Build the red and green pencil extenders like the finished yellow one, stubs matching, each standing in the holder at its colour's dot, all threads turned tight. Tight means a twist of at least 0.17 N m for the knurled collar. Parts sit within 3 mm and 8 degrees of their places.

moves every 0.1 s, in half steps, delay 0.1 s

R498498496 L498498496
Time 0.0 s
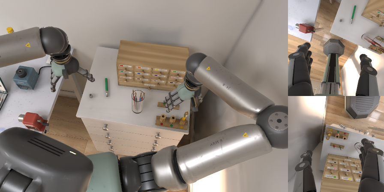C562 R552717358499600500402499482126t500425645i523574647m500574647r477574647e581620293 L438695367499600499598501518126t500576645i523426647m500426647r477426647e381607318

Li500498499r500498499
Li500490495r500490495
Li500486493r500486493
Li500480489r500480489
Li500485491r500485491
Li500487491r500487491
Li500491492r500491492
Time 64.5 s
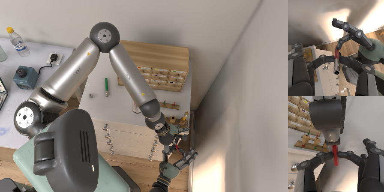C562 R551758321546492588575450456008t500485629i523577645m500511630r477577645e556736202 L545752321547586483454508412006t500515628i523411640m500491630r477411640e472645381

Rt500488500i500514492m500513500r500514492
Rt500489500i500514492r500514492
Rt500495500i500512492m500506500r500513491 Li500501501r500501501
Rt500499500i500509494m500502500r500510492
Ri500508494r500509493
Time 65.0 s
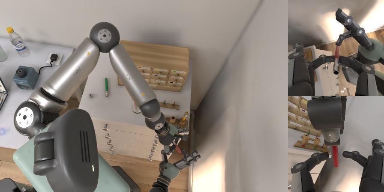C562 R551758321547492588575450456032t500474629i523595635m500524631r477595635e556736202 L545752321547586483453508412006t500515628i523412640m500491630r477412640e472645381

Ri500506495r500506496 Li500499500r500499500
Ri500504497
hold
Ri500501499 Li500501501r500501501
Rr500502498 Li500503502r500503502
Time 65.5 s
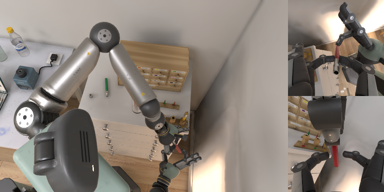C562 R551758321546492588575450456031t500475629i523603629m500524631r477601631e556736202 L545752321547586483453508412006t500515628i523412640m500491630r477412640e472645381

Rr500502498
Ri500503497 Li500500499r500500499
Ri500504496
R497498497i500504496 Li500501500r500501500
R494498496r500503497 Li500505503r500505503
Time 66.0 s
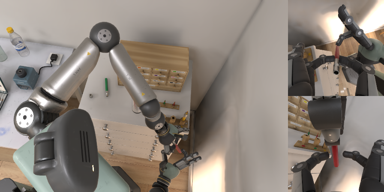C562 R551758321546492588575450456031t500475629i523599632m500524631r477601631e556736202 L545752321547586483453508412006t500515628i523414641m500491630r477414641e472645381

R492500492 Li500507504r500507504
R489500485e489500483 L498498501501500502500
R483500470e478498468 L495496509500496504500i500502501r500502501
R476500458e476494463 L491492521497488508500
R477500462e480492469 L487490536495480515500
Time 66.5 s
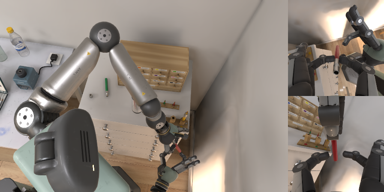C562 R549759316547492588575450456031t500475629i523599632m500524631r477601631e553736198 L545751322545588484455507411006t500515628i523420645m500491630r477420645e472645381

R483502475e484496478 L484486550494472522500
R491500489 L482484564492464527500
L479482574493458529500
L479482578495456530500
L478482577498456531500
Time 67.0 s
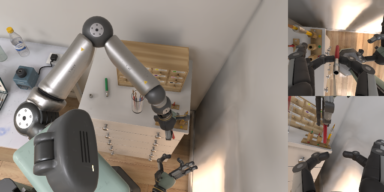C562 R546759311546492588575450456031t500475629i523599632m500524631r477601631e550735192 L540748339528595490486494401006t500515628i523420645m500491630r477420645e467641383

L477482575500454530500
L479482574504454529500
L480490567504458524500
L484502555504466520500
L489514535503480512500
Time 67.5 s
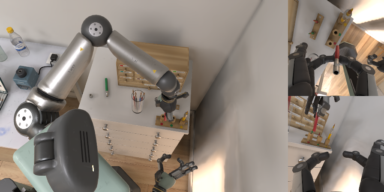C562 R546759311547492588575450456031t500475629i523599632m500524631r477601631e550735192 L535745359505600498529497404006t500515628i523420645m500491630r477420645e467639382

L494522516502490506500
L494518507503496503500
L496510502
L497504499
hold
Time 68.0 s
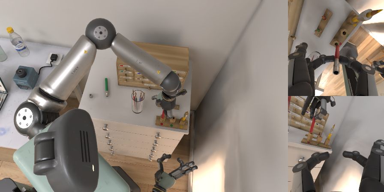C562 R546759311547492588575450456031t500475629i523599632m500524631r477601631e550735192 L534749362500600500536500407006t500515628i523420645m500491630r477420645e469642382

hold
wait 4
L499500503
L502500506503500501500i500501500m500520486r500501500
L504502505505500502500
L506502504505500502500
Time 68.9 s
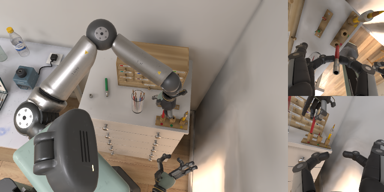C562 R546759311547492588575450456031t500475629i523599632m500524631r477601631e550735192 L535749363499600502535502407006t500515628i523421645m500491630r477421645e470642381

L503500503i500501500r500501500e511496489
L499500503
L496500502
L496502500
L496502500
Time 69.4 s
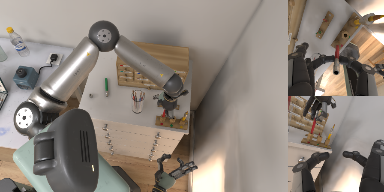C562 R546759311547492588575450456031t500475629i523599632m500524631r477601631e550735192 L536750364499600503535504407006t500515628i523422645m500491630r477422645e472642379

L496502500
L496502500
L496504500
L495504498
hold
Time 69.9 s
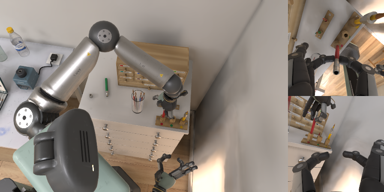C562 R546759311547492588575450456031t500475629i523599632m500524631r477601631e550735192 L535751364499600503535504407006t500515628i523422645m500491630r477422645e472642379

L497504499
L498508501
L498510501
L498510501
L497510499
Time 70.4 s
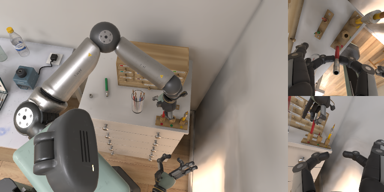C562 R546759311547492588575450456031t500475629i523599632m500524631r477601631e550735192 L535753364498600503535504407006t500515628i523422645m500491630r477422645e473644380

L497510499
L498510501
L498508501
L497508499
L497510499
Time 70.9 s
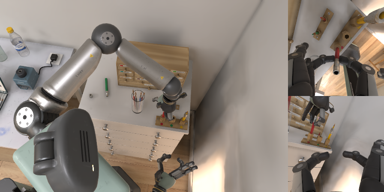C562 R546759311547492588575450456031t500475629i523599632m500524631r477601631e550735192 L535756364499600503535504407006t500515628i523422645m500491630r477422645e474646380

L497510499
L497510499
L496510502
L496510502
L497508499
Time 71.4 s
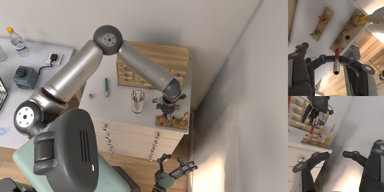C562 R546759311547492588575450456031t500475629i523599632m500524631r477601631e550735192 L535760364499600503535504407006t500515628i523422645m500491630r477422645e475648380

L497508499
L497508499
hold
L496502500
L496502500
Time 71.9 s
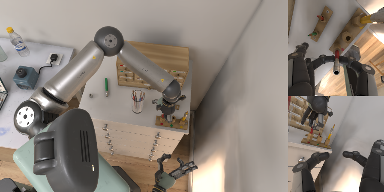C562 R546759311547492588575450456031t500475629i523599632m500524631r477601631e550735192 L536762364499600503535504407006t500515628i523422645m500491630r477422645e476649380

L496504500
L497506499
L497508499
hold
L496506502
hold
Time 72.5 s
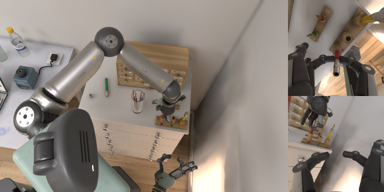C562 R546759311547492588575450456031t500475629i523599632m500524631r477601631e550735192 L536763364499600503535504407006t500515628i523422645m500491630r477422645e476650380

hold
L497500499
Lt500491496m500516490
Lt500497499m500507497
Lt500501500m500501500
Lm500499500
hold
Lt500501499m500499499
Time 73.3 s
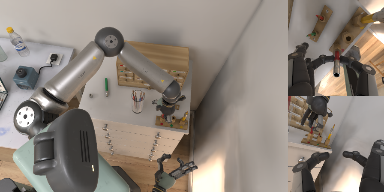C562 R546759311547492588575450456031t500475629i523599632m500524631r477601631e550735192 L535763363499600503535504407009t500517629i523422645m500490631r477422645e476650380

Lt500503500m500498500
Lt500506500i500493497m500493500r500493497
Li500484491m500492500r500484491
Lt500503500i500484490m500495500r500484490
Lt500499500i500485490r500485490
Li500490493r500490493
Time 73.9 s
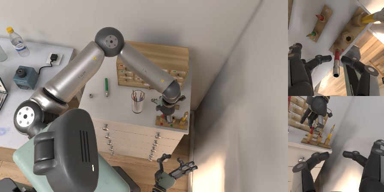C562 R546759311547492588575450456031t500475629i523599632m500524631r477601631e550735192 L535763363499600503535504407022t500522628i523408637m500482630r477408637e476650380

Li500493495r500493495
Li500496496r500496496
hold
Li500498498r500498498
L498496501
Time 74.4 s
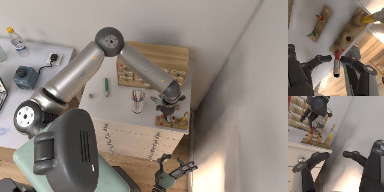C562 R546759311547492588575450456031t500475629i523599632m500524631r477601631e550735192 L535763363499600503535504407020t500520628i523399630m500482630r477399630e476650380

L496486502
L496476500
L497458499
L498444501
L504436509499494498500
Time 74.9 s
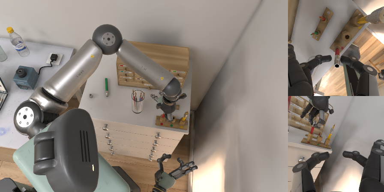C562 R546759311547492588575450456031t500475629i523599632m500524631r477601631e550735192 L536756364499600503535504407020t500520629i523397629m500482630r477397629e474647380

L513440521499486498500
L530476540497476499500
L542518554497466499500
L548540562497460499500
L548540562497460497500
